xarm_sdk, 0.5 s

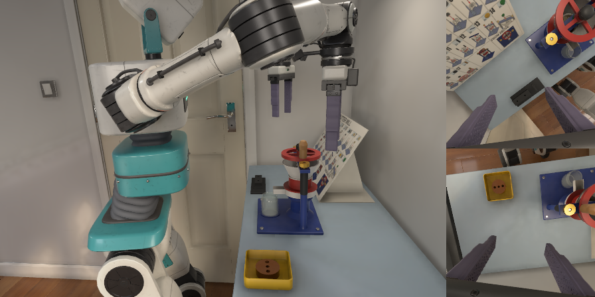R 484 -202 316, 0 0 -100, 46 89 -1, 90. L 488 239 318, 0 0 -100, -66 -75 0, 90. Base. Camera 186 -839 495, 6 96 -27, 99 -8 -6
right.set_servo_cartesian([483.9, -202.1, 316.4, -179.7, 0.0, 152.4])
right.set_gripper_position(599)
left.set_servo_cartesian([487.7, 238.7, 317.8, 179.9, 0.1, -41.6])
left.set_gripper_position(599)
base.move(0.0, 0.0, 0.0)

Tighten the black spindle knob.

finish()
